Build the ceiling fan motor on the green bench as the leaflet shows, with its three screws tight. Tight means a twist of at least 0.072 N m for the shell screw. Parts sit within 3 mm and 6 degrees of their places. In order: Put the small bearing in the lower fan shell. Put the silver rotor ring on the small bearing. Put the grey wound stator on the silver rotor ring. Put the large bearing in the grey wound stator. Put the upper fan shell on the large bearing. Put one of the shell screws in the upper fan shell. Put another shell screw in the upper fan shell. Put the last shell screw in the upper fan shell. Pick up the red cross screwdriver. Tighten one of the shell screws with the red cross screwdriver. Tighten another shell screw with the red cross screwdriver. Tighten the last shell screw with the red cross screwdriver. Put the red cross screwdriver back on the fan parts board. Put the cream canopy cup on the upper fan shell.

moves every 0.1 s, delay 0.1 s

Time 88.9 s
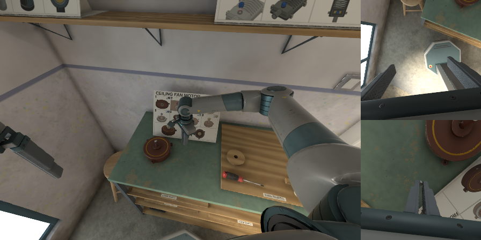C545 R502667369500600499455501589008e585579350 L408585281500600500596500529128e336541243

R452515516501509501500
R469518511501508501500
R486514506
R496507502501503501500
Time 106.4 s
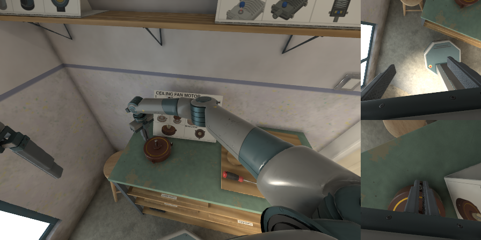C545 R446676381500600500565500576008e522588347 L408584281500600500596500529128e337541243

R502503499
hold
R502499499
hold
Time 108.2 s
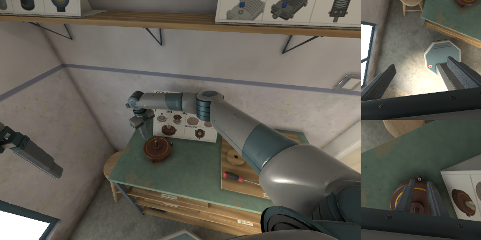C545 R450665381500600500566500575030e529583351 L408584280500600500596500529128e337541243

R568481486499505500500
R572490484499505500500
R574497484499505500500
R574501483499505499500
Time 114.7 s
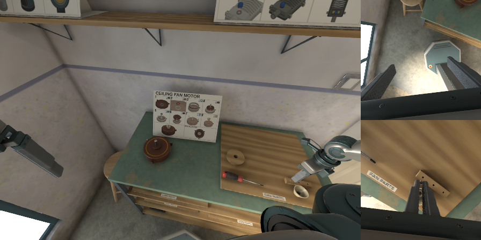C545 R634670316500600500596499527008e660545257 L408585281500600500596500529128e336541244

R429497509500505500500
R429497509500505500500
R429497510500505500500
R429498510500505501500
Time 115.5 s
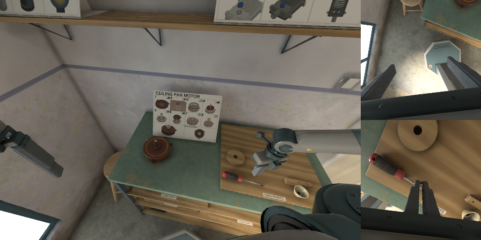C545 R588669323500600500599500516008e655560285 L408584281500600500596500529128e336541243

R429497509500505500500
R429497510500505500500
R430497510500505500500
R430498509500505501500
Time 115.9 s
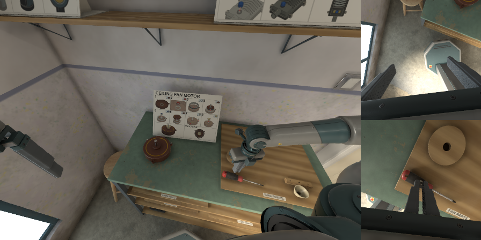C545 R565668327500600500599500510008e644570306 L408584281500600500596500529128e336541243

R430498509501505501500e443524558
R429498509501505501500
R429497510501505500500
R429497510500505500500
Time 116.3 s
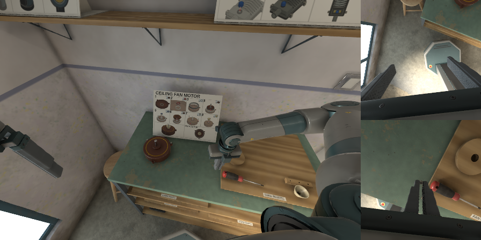C545 R542667330500600500600500505008e627578326 L408584281500600500596500529128e336541243

R429497509500505500500
R430497509500505501500e430515536
R430497509501505501500e429512532
R430498509501505501500e429509528
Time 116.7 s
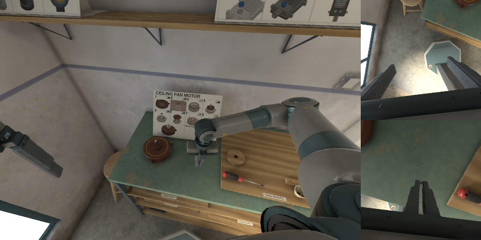C545 R519667334500600500600500499008e605585340 L408584281500600500596500529128e336541243

R430498509500505501500
R430498510500505501500
R430497510500504500500
R430498510501504500500
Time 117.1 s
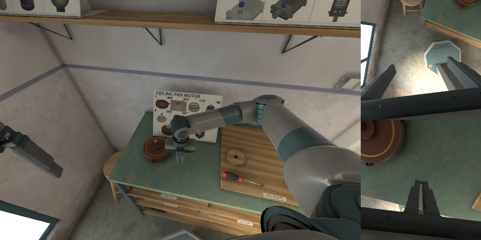C545 R496666337500600500600500493008e582588349 L408584281500600500596500529128e337541243

R430499509501504500500
R432502509501504501500
R435506509501505501500e436506499
R446512507501505501500e447507496
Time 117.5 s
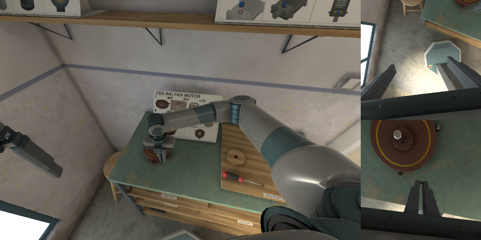C545 R473667341501600500599499489008e559590351 L408584281500600500596500529128e337541243

R462517505501505501500
R480516503
R492511501
R499504501500501501500
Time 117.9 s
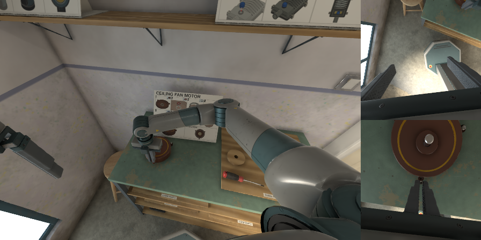C545 R461672343501600500599499484008e545593350 L408585281500600500596500529128e337541243

hold
hold
hold
hold
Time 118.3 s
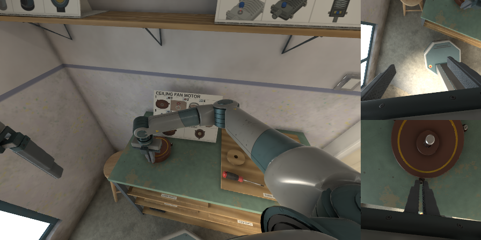C545 R460673343500600500599500483008e544594350 L408585281500600500596500529128e337541243

hold
R502499499
R503500499
hold
hold
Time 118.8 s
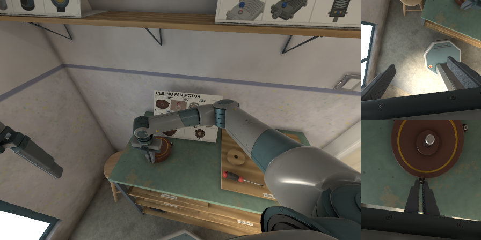C545 R460673343500600500599500483008e544594350 L408585281500600500596500529128e337541243

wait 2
R502501499
R503503499
R503505499
R502506500
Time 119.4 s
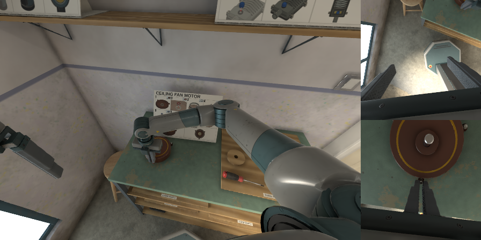C545 R461674343500600500599500483008e544594350 L408585281500600500596500529128e337541243

R502506500
R501506499
R501506499
R501506499
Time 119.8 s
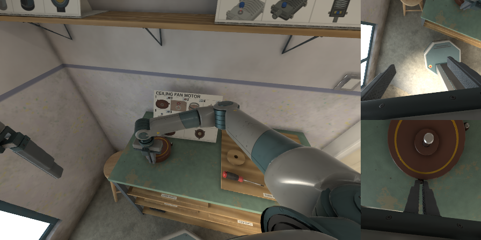C545 R461676343500600500599500483008e545596349 L408585281500600500596500529128e337541243

hold
hold
hold
hold
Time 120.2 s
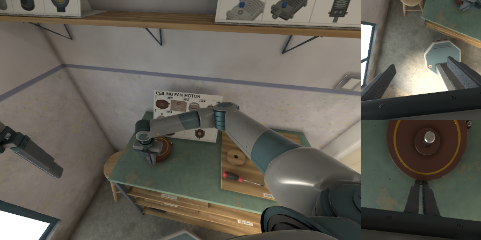C545 R461677343500600500599500483008e545597349 L408585281500600500596500529128e337541243

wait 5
R501498500500500500540
R501497500
R501496499
R502495499
R503489499500498500500
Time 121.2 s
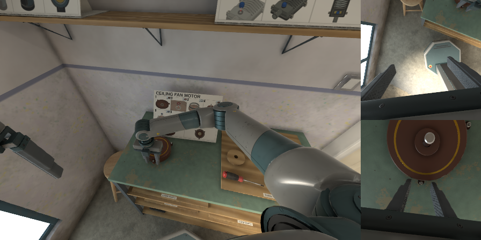C545 R461677343500600500599500483048e544596349 L408585281500600500596500529128e337541243

R506483499500495500500
R516480497500489500500
R530481494500484500500
R546484491500480500500
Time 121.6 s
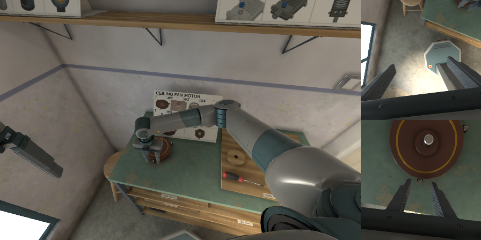C545 R462673343500600500599500488048e546594350 L408585281500600500596500529128e337541243

R559487488500479500500
R567492486500480500500
R570495486500481500500
R570498486499481500500e566488494
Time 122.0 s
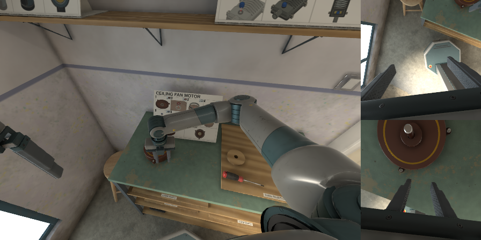C545 R479668339500600501599500511048e562590351 L408585281500600500596500529128e337541243

R570498486499479500500e566486490
R571499486499478499500e566485487
R571498486500477499500e566484483
R571499485500477499500e566484479
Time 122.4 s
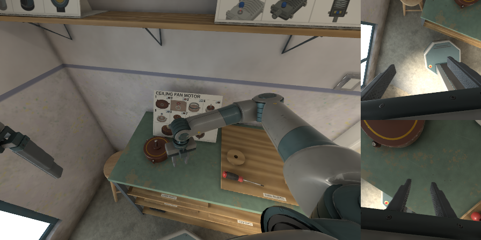C545 R501668335499600501594500533048e584586349 L408585281500600500596500529128e337541243

R570499485500477500500e567483474
R571499485499477500500
R571499486499477500500
R570499486499478499500
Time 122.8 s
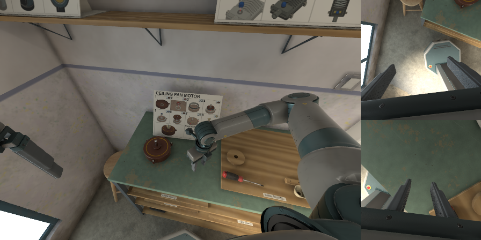C545 R524668331499600501582500557048e606580340 L408584281500600500596500529128e336541243

R570499485500478499500
R570499486500479499500e560478450
R570500485500481500500e558476444
R569502486500481500500
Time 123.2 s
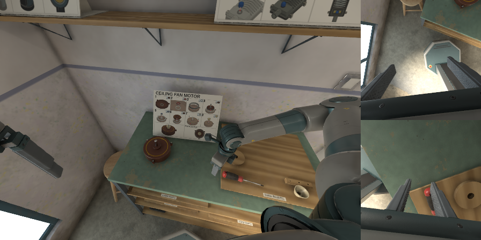C545 R547667326500600500565500576048e628574325 L408584281500600500596500529128e336541243

R566505486500480500500
R556510488500479499500
R544513491500479499500
R527513494500482499500
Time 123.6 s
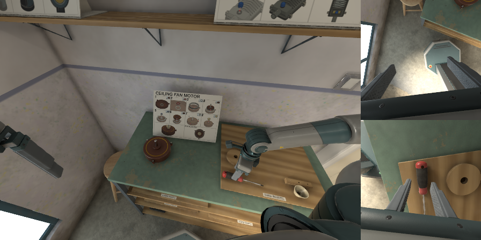C545 R568669322499600500547500588048e645567306 L408584281500600500596500529128e336541243

R515511497500487500500
R506507498500492500500
hold
hold
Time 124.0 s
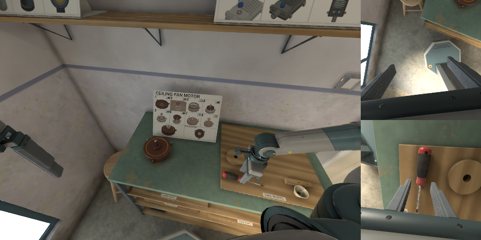C545 R575673321499600500531500595048e648566300 L408585281500600500596500529128e336541243

hold
hold
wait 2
R498499499
hold
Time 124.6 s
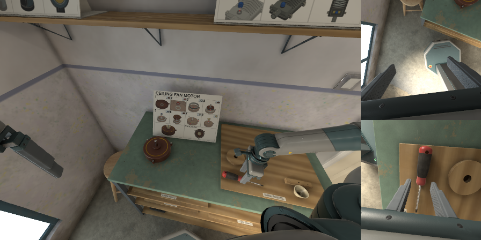C545 R576674321499600500530500595048e648566300 L408585281500600500596500529128e336541243

hold
hold
hold
R500509499
R500518499
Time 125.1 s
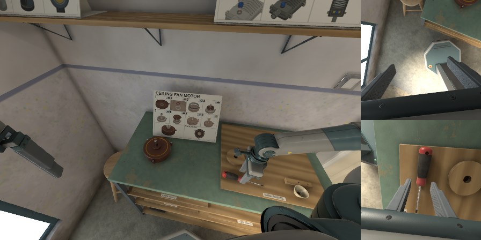C545 R575674321499600500530500595048e648566300 L408585281500600500596500529128e336541243

R500525499
R499524499500499500500
R499517499
hold
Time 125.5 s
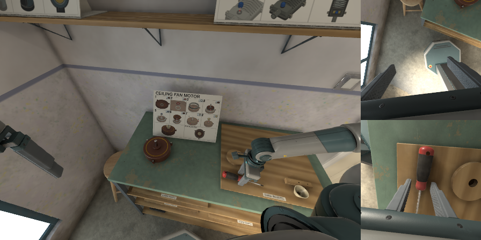C545 R575681321500600500530500596048e646569303 L408585281500600500596500529128e336541243

hold
hold
hold
hold
R500499499500500500460 L500500499500500500460
